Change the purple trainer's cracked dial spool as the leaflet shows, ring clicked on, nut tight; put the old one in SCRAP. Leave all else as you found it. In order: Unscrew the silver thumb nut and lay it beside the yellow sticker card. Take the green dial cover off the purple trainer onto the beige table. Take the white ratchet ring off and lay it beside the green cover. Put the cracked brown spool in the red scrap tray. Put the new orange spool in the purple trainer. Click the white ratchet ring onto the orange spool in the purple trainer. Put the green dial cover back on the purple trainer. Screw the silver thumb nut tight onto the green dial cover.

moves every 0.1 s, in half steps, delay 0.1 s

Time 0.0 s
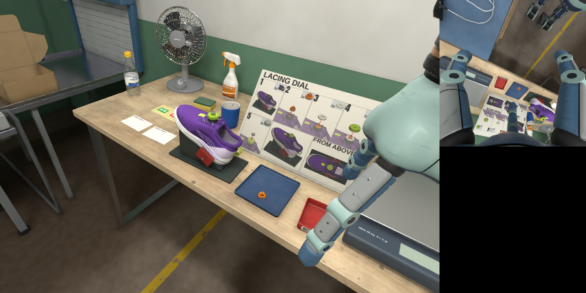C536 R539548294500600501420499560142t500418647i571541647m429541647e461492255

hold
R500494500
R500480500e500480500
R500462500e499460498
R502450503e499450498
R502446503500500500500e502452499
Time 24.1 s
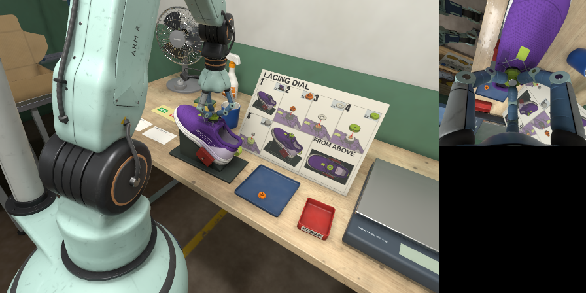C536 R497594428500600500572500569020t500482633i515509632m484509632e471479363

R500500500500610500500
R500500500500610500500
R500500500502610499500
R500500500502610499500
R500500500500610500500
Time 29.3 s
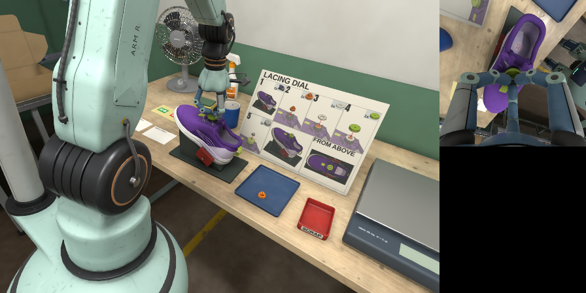C536 R497594428500600500441500419009t500488631i511506632m489506631e471479363

Rt500505497i492495494m508496495
Rt500502499i497498498m503499498
Rt500499500i501501500m499500500
Rt500497500i503502500m497502500
R500502500t500496500i503502500m497502500
hold
Rt500498500m498501500
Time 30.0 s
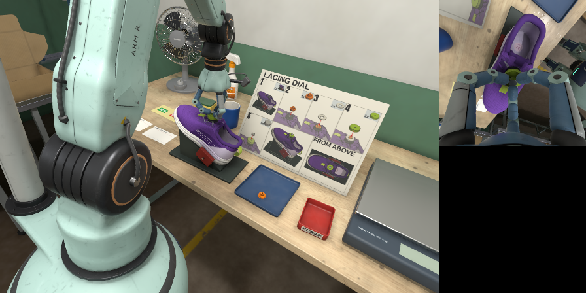C536 R497594428500600500440500420015t500484632i514508632m487508632e471479363

Rt500498500i501501500
R500500500500508500500t500498501m498501501
R500500500501546502500i501501501
R500500500501586502500
R500500500500602500500
R500500500500606500500
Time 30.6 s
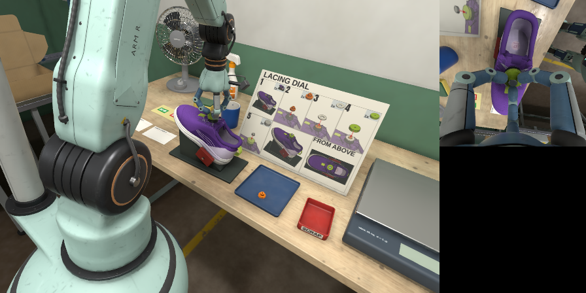C536 R497594428500600500417500444020t500482632i516509633m484509632e471479363

R500500500500608500500
R500498500500608500500
R500500500500606500500
R500500500500606500500
R500500500500608500500
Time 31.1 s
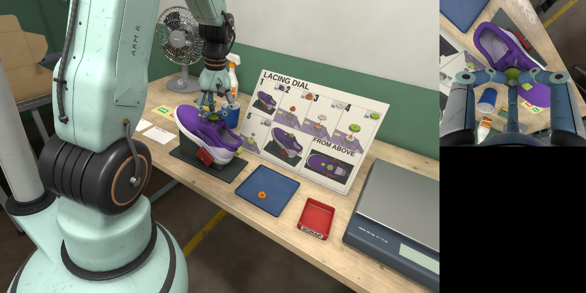C536 R497594428500600500408500540020t500482633i516509633m484510633e471479363

R500500500500608500500
R500500500500606500500
R500500500502608499500
R500500500502610499500
R500500500501608502500
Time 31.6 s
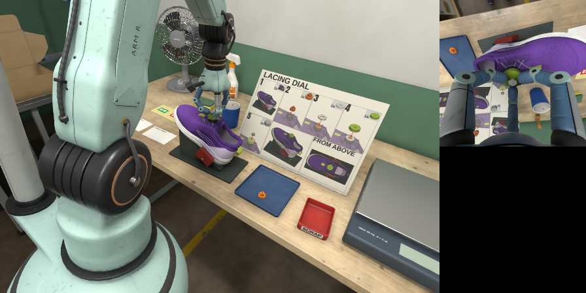C536 R497594428500600500486500599020t500482633i516509633m484510633e471479363

R500500500501606502500
R500500500500606500500
R500500500500608500500
R500500500500610500500
R500500500502608499500
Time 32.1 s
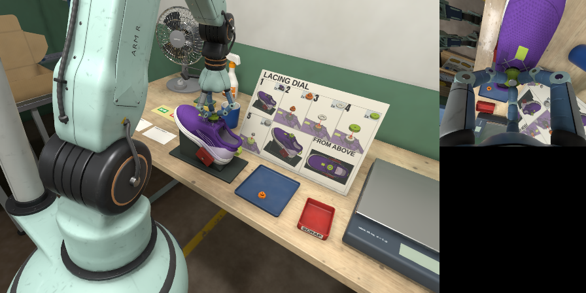C536 R497594428500600500576500565020t500482633i516509633m484510633e471479363

R500500500502606499500
R500500500500608500500
R500500500500608500500
R500500500500608500500
R500500500502606499500
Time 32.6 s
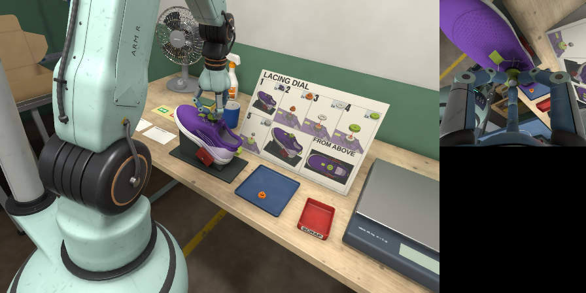C536 R497594428500600500595500469020t500482633i516509633m484510633e471479363

R500500500502608499500
R500500500500608500500
R500500500500608500500
R500500500500602500500
R500500500500564500500
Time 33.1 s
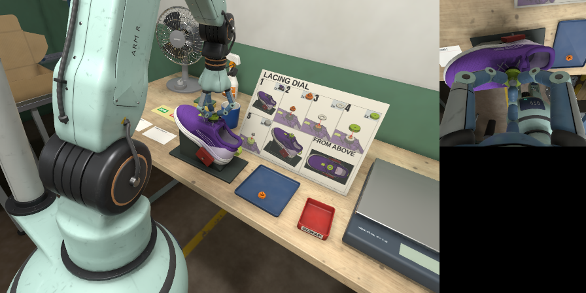C536 R497594428500600500524500403020t500482633i516509633m484510633e471479363

hold
hold
hold
R500500500500500500500t500505500i495497500m504497500
hold
Rt500505500m504497500
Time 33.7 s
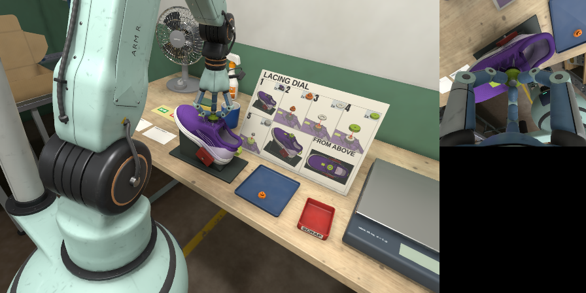C536 R497594428500600500496500400019t500482633i515509633m485509633e471479363

Rt500504500i495497500m504497500
Rt500500499i498499499m501500499
Rt500504497i493496495m507496495
Rt500508494i487493489m512493490
Ri488493490
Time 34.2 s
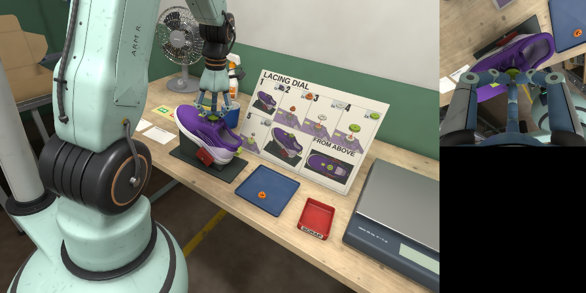C536 R497594428500600500496500400010t500487632i511506633m488507632e472479363

R498500501500476500500t500506496i489494492m510494493
R498500501500434500500m511494492
R500500500500406500500t500507495i488494491
R500500500500394500500t500508494i487493489m513493490
R500500500500394500500t500509493i486492488m515492488
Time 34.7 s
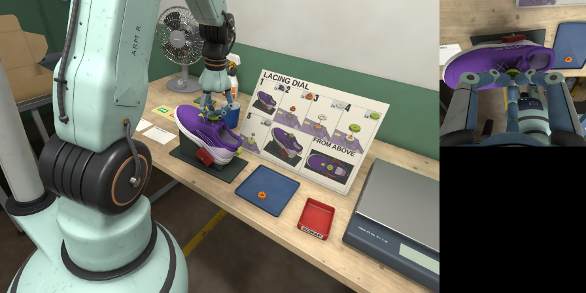C536 R497594428500600500546500411009t500488631i510506632m489506632e471479363

R500500500500396500500i485492488
R500500500500394500500t500509494
R500500500500392500500
R500500500500394500500
R500500500500396500500
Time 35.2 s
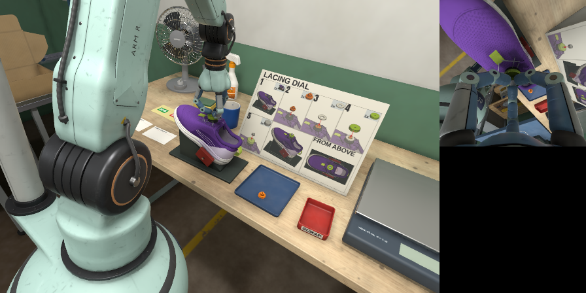C536 R497594428500600500600500490008t500488631i510505632m489506632e471479363

R500500500500394500500
R500500500500396500500
R500500500500396500500
R500500500499394498500
R500500500499396498500
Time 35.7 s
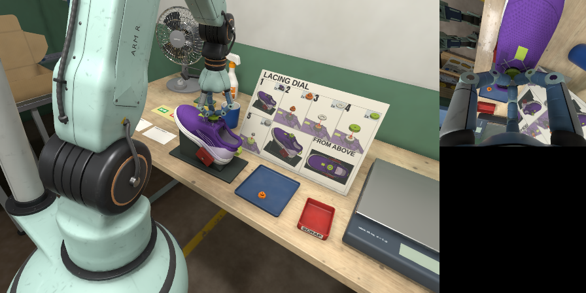C536 R497594428500600500562500578008t500488631i510505632m489506632e471479363

R500500500498396501500
R500500500498392501500
R500500500500394500500
R501500502500396500500
R501500502500396500500
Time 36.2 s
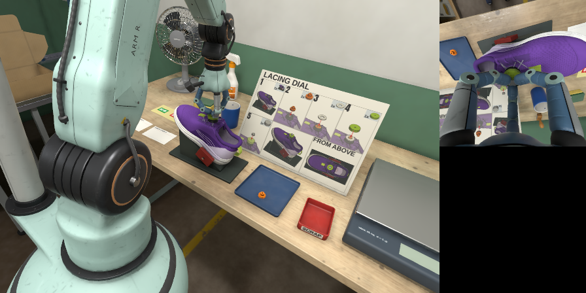C536 R497594428500600500469500595008t500488631i510505632m489506632e471479363

R501500502500392500500
R501500502500394500500
R501500502498394501500
R501500502498396501500
R501500502500394500500
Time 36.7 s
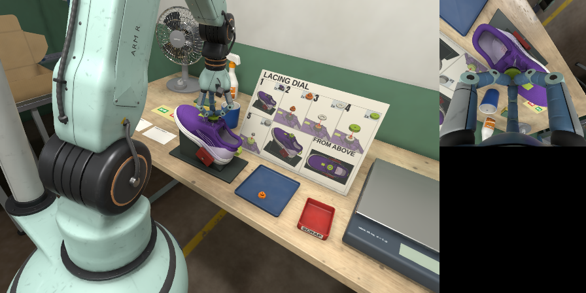C536 R497594428500600500404500526008t500488631i510505632m489506632e471479363

R500500500500394500500
R500500500500394500500
R500500500500394500500
R500498500500420500500
R500494500500460500500
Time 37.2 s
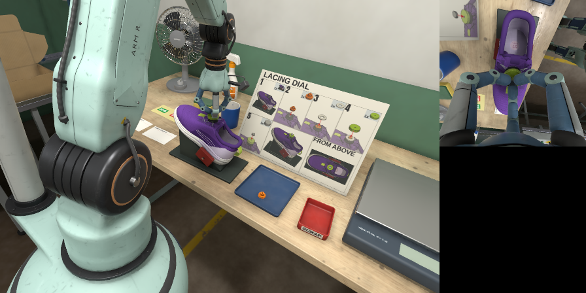C536 R497594428500600500424500435008t500488631i510505632m489507632e471479363

R498494501
Ri485494489m514491488
R500498500
hold
hold
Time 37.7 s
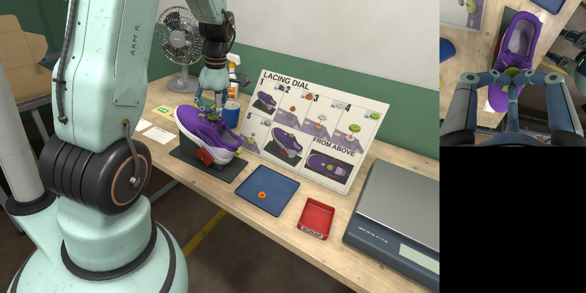C536 R497593428500600500431500428008t500488631i510505632m489506632e471478362

hold
R499486503
R493472508500498500500
R477468524500492500500
R459474546500486500500
R442484565500480500500
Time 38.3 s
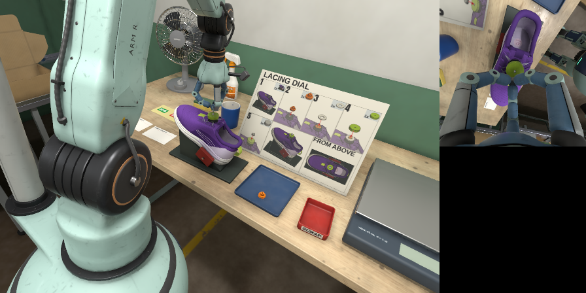C536 R495588431500600500432500426008t500488631i510505632m489506632e470478362

R433492577500478500500
R429496581500478500500
R427498582500478500500
R425502583500480500500
R425504583501482502500
